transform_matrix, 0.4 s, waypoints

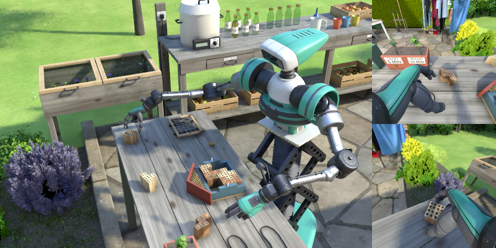R 604 -571 101, 44 25 -86, 47 -88 -2, 75, tips 15 2 124, 23 92 126, 7 92 125, -10 40 66, -21 39 60. L 605 300 147, 1 -58 -81, -100 -1 -1, 73, tips 15 -2 124, 24 -90 125, 6 -91 125, -10 -40 66, -21 -39 60. Base. Camera 1414 1174 1263, -48 -71 -52, -82 57 -4
right matrix: 0.768 0.466 0.439 0.604 0.393 -0.884 0.252 -0.571 0.506 -0.021 -0.862 0.101; gripper: 0.075; thumb: 0.015 0.002 0.124; index: 0.023 0.092 0.126; middle: 0.007 0.092 0.125; ring: -0.010 0.040 0.066; little: -0.021 0.039 0.060
left matrix: 0.006 -1.000 0.011 0.605 -0.815 -0.012 -0.580 0.300 0.580 -0.006 -0.815 0.147; gripper: 0.073; thumb: 0.015 -0.002 0.124; index: 0.024 -0.090 0.125; middle: 0.006 -0.091 0.125; ring: -0.010 -0.040 0.066; little: -0.021 -0.039 0.060
base: 0.000 0.000 0.000

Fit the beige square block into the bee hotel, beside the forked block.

right matrix: 0.772 0.456 0.443 0.611 0.390 -0.890 0.238 -0.594 0.503 -0.011 -0.864 0.100; middle: 0.006 0.092 0.125
left matrix: 0.006 -1.000 0.011 0.605 -0.814 -0.011 -0.580 0.300 0.580 -0.005 -0.814 0.147; gripper: 0.074; index: 0.024 -0.091 0.125; middle: 0.006 -0.090 0.125
base: 0.000 0.000 0.001
